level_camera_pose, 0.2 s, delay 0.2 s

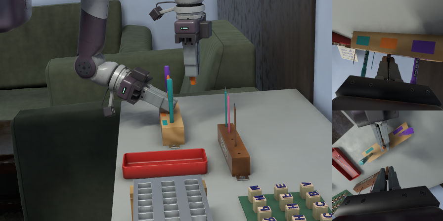R 44 312 1256, 0 100 0, 32 0 95, 11. L -13 398 1277, 86 43 -26, 29 0 96, 9. Base. Camera 466, -2 31 95, 100 6 0
R511578564500600500532500595011 L497600569586543474529500596009 B500500500

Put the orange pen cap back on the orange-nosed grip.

R506569566500600500504500600000 L497600569586543474529500596000
